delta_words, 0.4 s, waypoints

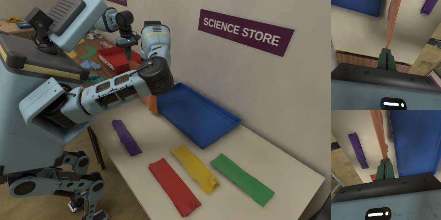R -49 424 832, 0 100 0, 79 0 62, 2. L -201 426 1026, 0 100 0, -79 0 -61, 2. Base. Camera 714, 1 62 79, 100 -2 0

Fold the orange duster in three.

R right 3 down 24 away 3 tipaway 0 open 1 L right 3 down 11 away 1 tipaway 0 open 1 B500500500
